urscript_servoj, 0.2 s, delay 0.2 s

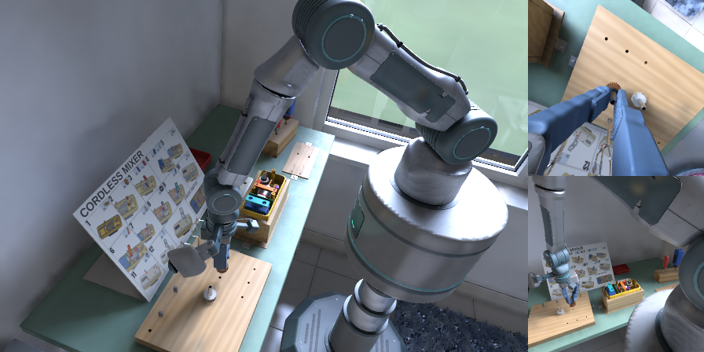R joints -26 52 108 2 20 20, 489 227 873, -2 1 -100, -8 100 1, 10. Torso joints 319. Base. Camera 351 767 1661, 8 -75 -66, -97 -20 10
servoj([-0.4541, 0.9149, 1.8784, 0.0349, 0.3558, 0.3424])
rq_move(228)
set_torso([0.319])
set_base([0.000, 0.000, 0.0000])

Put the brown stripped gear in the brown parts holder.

servoj([-0.4613, 0.9349, 1.8645, 0.0527, 0.3402, 0.3580])
rq_move(236)
set_base([0.000, 0.000, 0.0001])
